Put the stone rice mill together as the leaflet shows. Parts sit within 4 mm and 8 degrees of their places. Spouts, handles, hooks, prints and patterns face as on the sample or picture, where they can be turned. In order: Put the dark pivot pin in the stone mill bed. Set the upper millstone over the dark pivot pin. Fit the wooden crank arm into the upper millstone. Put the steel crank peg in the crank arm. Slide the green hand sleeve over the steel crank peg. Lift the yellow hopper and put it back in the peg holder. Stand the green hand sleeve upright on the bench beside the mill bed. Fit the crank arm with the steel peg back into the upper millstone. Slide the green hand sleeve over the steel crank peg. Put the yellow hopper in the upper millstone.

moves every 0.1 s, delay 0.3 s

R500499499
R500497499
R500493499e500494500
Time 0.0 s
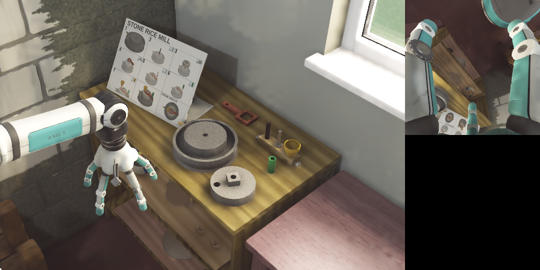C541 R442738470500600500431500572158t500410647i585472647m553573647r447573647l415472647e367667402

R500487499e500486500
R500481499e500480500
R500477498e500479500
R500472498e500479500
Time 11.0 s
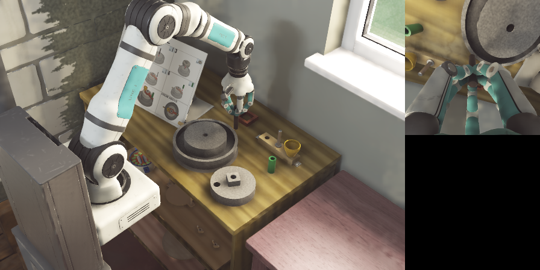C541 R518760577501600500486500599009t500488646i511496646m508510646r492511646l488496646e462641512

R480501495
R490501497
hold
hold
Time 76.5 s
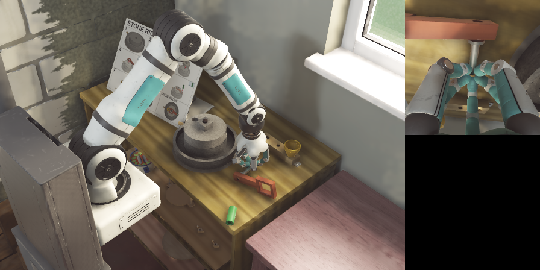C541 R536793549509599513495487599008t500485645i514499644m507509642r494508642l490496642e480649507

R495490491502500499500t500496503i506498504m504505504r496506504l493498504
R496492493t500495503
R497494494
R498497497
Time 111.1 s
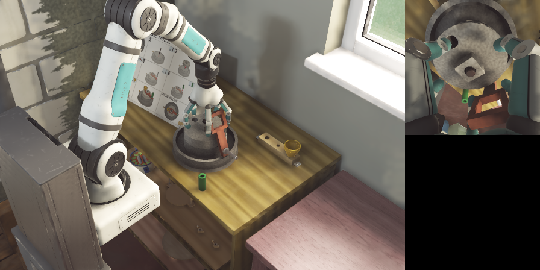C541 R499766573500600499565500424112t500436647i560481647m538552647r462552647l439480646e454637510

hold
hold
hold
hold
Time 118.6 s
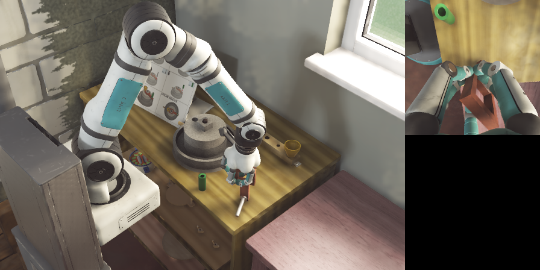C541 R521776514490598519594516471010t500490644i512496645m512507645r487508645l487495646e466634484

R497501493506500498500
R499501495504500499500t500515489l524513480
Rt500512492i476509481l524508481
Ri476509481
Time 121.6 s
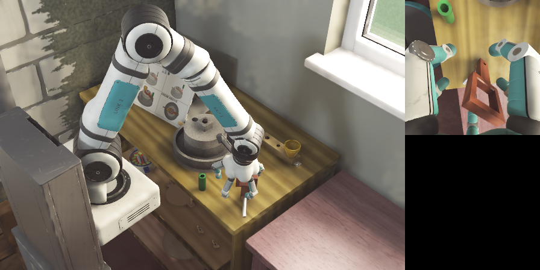C541 R521774510493595530595516473094t500445647i552483647m532545647r467545647l448483647e465633480

R503494499494511502500
R502495500493514502500
R502495500493516502500
R502495499492516502500
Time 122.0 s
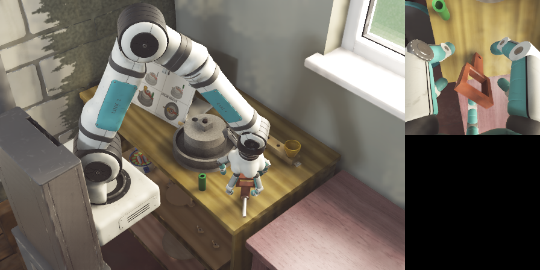C541 R525770509494596527593515466097t500444647i554483647m533546647r466546647l446482647e463632481

R502496499492516501500
R502496500493516501500
R502496500493516500500
R502496499492517500500
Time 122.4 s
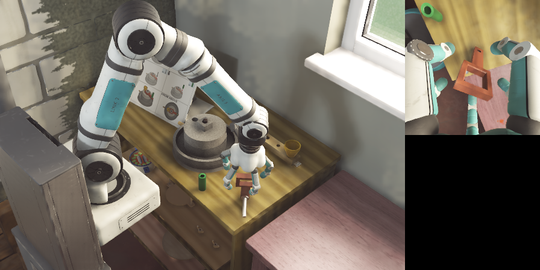C541 R526768509496598517581513443097t500444647i554483647m533546647r466546647l446482647e461632482

R502496499493517500500
R502496499493516499500
R501497499494513499500
R501498500
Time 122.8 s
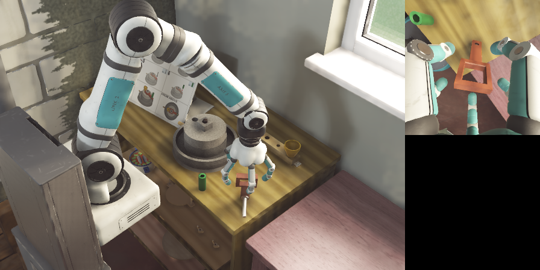C541 R527767509499600506564506424097t500444647i554483647m533546646r466546647l446482647e460631484

hold
R500499499
hold
R499499499t500503500i497501500m498497500r502498500l503501500
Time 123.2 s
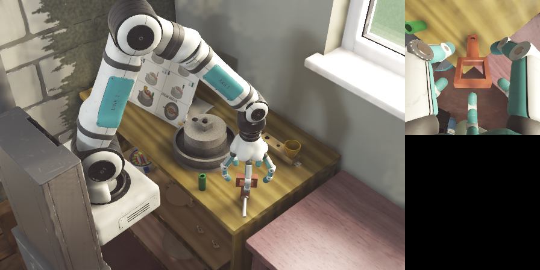C541 R528766508500600500553500415097t500444647i554483647m533546646r466546647l446482647e459631485

Rt500507500i494502500m496495500r504495500l506502500
R499499498t500510500i491503500m494492500r506492500l509503500
Rt500511500i489503500m493491500r507491500l511504500
Rt500511500i489503500m493490500r507490500l511504500
Rt500504500m496494500r505493500
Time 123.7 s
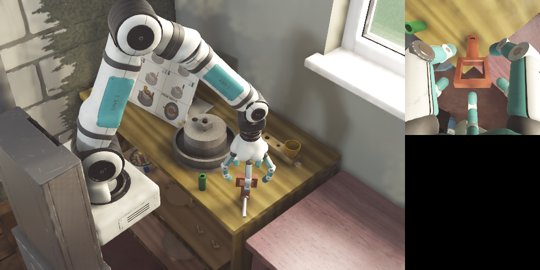C541 R528766508500600500553500415086t500450647i549484647m530542647r470542647l451484647e459631485

Rt500505499i493502498m496495499r504494498l507502498
Rt500501500i498501500m500499500r501499500l502501500
Rt500504500i497501500r502498500l501500500
Rt500503499i495502499m496495498r503495499l506502498
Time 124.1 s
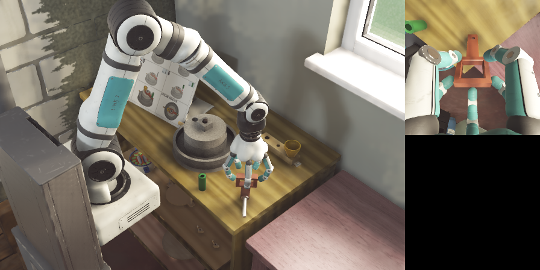C541 R528766508500600500553500415065t500459647i539487647m524533647r476532647l461487647e459631485

Rt500508497i488504496m492489496r508489496l514505495
Rt500511496i483506493m488484493r511485493l519507493
Ri487504495r508489495
Rt500495503i508497504m497500501r495508504l500502501
Rm496501501r491512506l499503501
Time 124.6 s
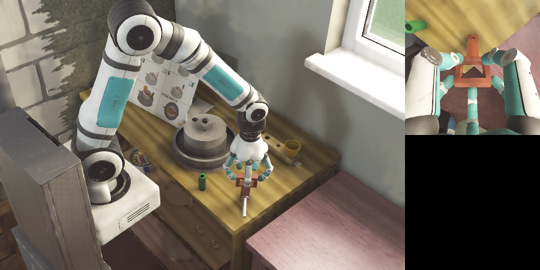C541 R528766508500600500553500415053t500466645i530490644m524531646r482525644l464487646e459631485

Rm495501501r491512505l499504501
Rm495499500r497504501l501504500
Rm495498500
Ri501500500l503503499
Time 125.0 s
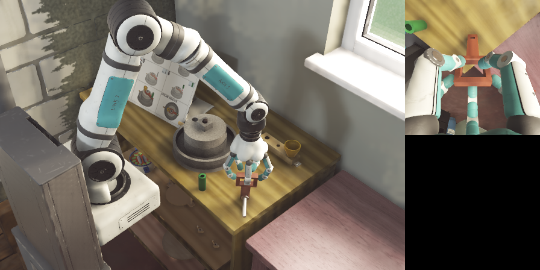C541 R528765508500600500553500415057t500464646i532489646m524531647r480528646l463487647e459631485

Rm495497499l504503499
Rm495496499
R500500501t500501500i499501500m497496499l503502499
R500500504t500505498i493502498m495492497r504495498l508502497
R500499508t500509497i487504496m491487495r508490496l515504495
R500498513t500512495i482506492m487482491r511485493l521507492
R500497517m486483492
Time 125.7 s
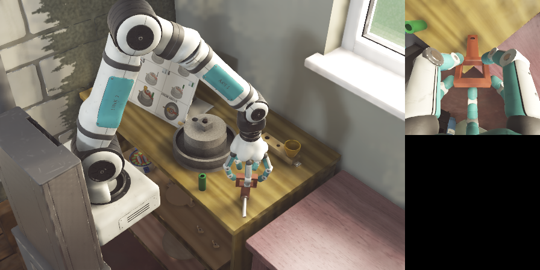C541 R528766509500600500553500415059t500464647i535489647m523532648r478530647l462488647e459631485

R501498520t500494503i509497504m496498500r495507504l503504500
R501499522i514495506m494499500r491511506l503505500
R501499523r491512506l504506500
R501500524m493497499r497504501l506506499
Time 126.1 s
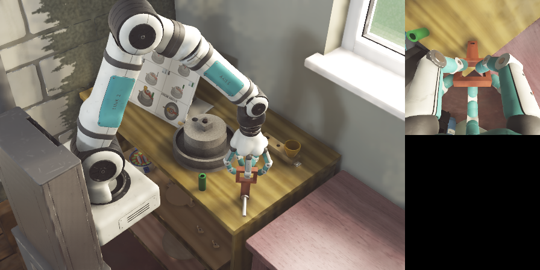C541 R528765514500600500553500415040t500475642i519494640m525528647r487518641l465485646e460632487

R502502526m493495498
R502505527m493494498l508506498
R501507526m492493498l509506498
R501509525m492493497l510506497
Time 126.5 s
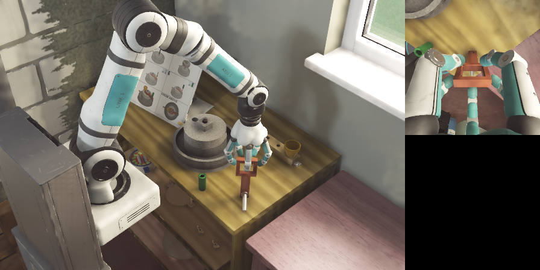C541 R529765526500600500553500415056t500466647i532489646m523532648r479529647l463488648e463634492

R501511523m491492497
R501511519m491491496l511506496
R501510515l512507496
R500507510m490490495l513507495
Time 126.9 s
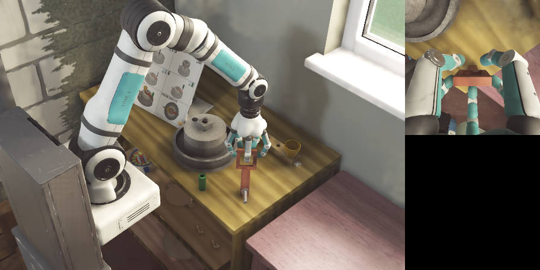C541 R530768538500600500553500415056t500466647i532489646m523532648r480528647l463488648e467638499

R500503504m489490495
Rl514508495
R500499499m488489495l514508494
Rl515509494
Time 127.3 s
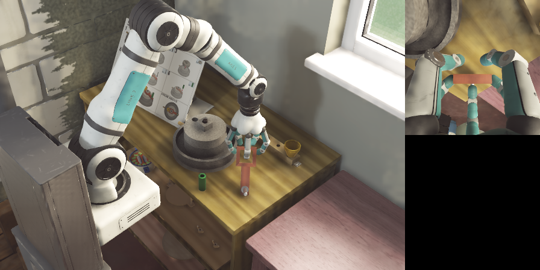C541 R530772544500600500553500415055t500466647i532489646m523531648r480528647l463488648e469640502

R500501501500501500500m487488494
R501504503500502500500l516509494
R503509505500503500500m486487493l516509493
R506513505500504500500l517510493
R509517504501507500500m485486493l518510493
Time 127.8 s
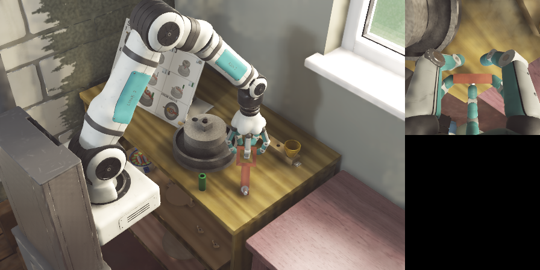C541 R531773544500600500552500415055t500466647i532489646m523531648r480528647l464488648e470640502

R511520502501509500500l518511492
R512522500500509499500m484486492l519511492
R512524498500508499500m483485492
R510524499501506500500l520512491
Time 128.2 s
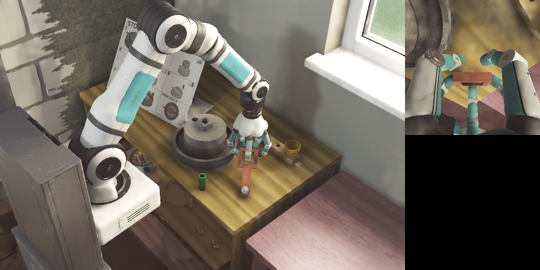C541 R534780547500600500544500410055t500466647i532489646m523530647r480528647l464487647e476646506

R506522500501504500500m482485491
R503519501m482484491l521512491
R501515501m481484491l521513491
R500511501l522513490
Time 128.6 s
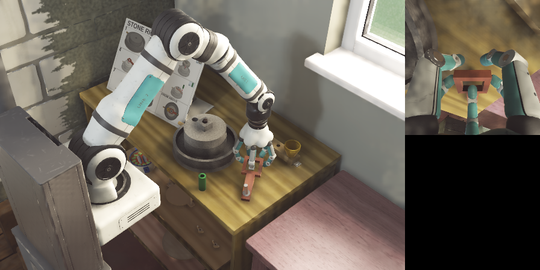C541 R538789547500600500535500406055t500466647i532489646m523530647r480528647l464487647e481651509

R500508501m480483490
R500505500m480482490l523513490
R499502499m480481489l524513489
hold
